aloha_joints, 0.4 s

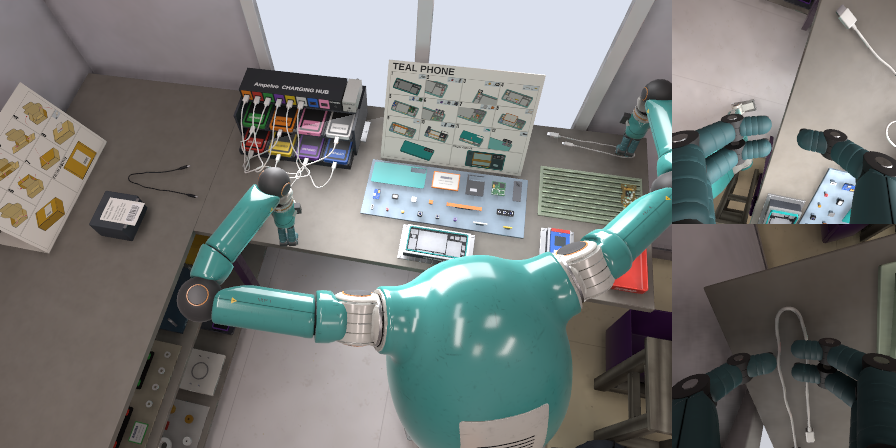R joints 60 81 -31 54 -97 87 20, 504 -635 23, 3 -2 -100, -83 56 -3, 12, tips 0 -15 130, 12 14 130, -12 14 130. L joints 57 101 -22 123 -76 92 34, 387 359 140, 0 0 -100, 98 -18 0, 21, tips 0 20 129, 12 -19 130, -12 -19 130. Torso joints 405. Base. Camera -272 248 1348, 48 0 -88, -18 -98 -9
[0.992, 1.771, -0.390, 2.147, -1.325, 1.600, 0.594, 0.17, 0.000, 0.020, 0.129, 0.012, -0.019, 0.130, -0.012, -0.019, 0.130, 1.047, 1.421, -0.539, 0.940, -1.697, 1.526, 0.341, 0.09, 0.000, -0.015, 0.130, 0.012, 0.014, 0.130, -0.012, 0.014, 0.130, 0.405, 0.000, 0.000, 0.000]

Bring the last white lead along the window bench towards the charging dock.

[0.993, 1.770, -0.390, 2.147, -1.325, 1.600, 0.594, 0.17, 0.000, 0.020, 0.130, 0.012, -0.019, 0.130, -0.012, -0.019, 0.131, 1.129, 1.331, -0.584, 0.778, -1.743, 1.529, 0.232, 0.10, 0.000, -0.015, 0.130, 0.012, 0.014, 0.131, -0.012, 0.014, 0.131, 0.405, 0.000, 0.000, 0.000]
